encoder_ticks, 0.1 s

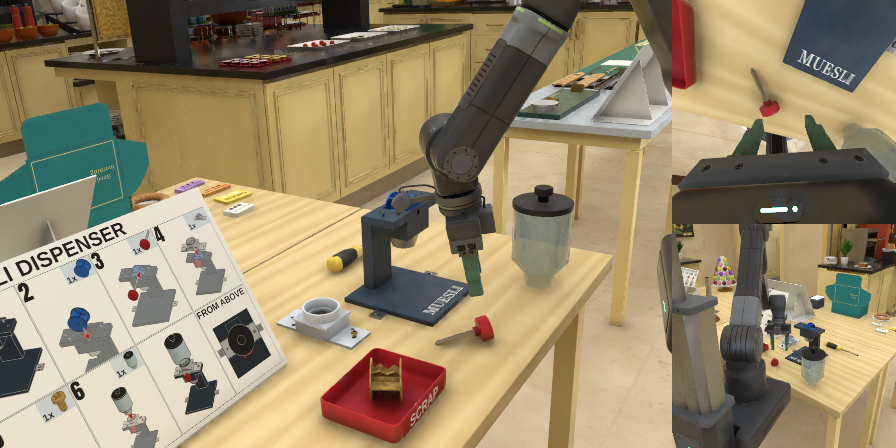R joints -20 45 103 -3 43 10, 443 59 859, -17 -10 -98, 22 -97 7, 59. Torso joints 489. Base. Camera 281 1008 1325, 35 -86 -36, -93 -36 -6
1824,2561,3218,2009,2538,2165,59,489,0,0,2048

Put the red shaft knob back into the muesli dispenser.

1798,2586,3232,2014,2513,2036,59,490,0,0,2048
